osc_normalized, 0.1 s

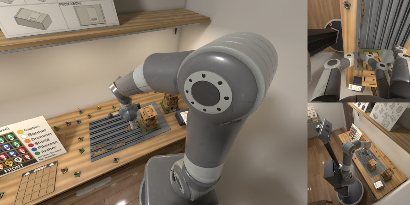R 356 251 1044, -8 -2 -100, 95 31 -9, 0, tips 0 -13 175, 30 102 173, 0 10 178, -30 102 173. Base. Camera 16 150 1646, 64 -5 -77, -8 -100 0

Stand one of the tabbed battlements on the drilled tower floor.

[0.056, -0.093, 0.080, 0.015, -0.041, 0.007, 1.00, 0.000, 0.000, 0.000, 0.000, 0.000, 0.000, 0.000, 0.000, 0.000, 0.000, -0.007, 0.002, 0.000, 0.000, 0.000]
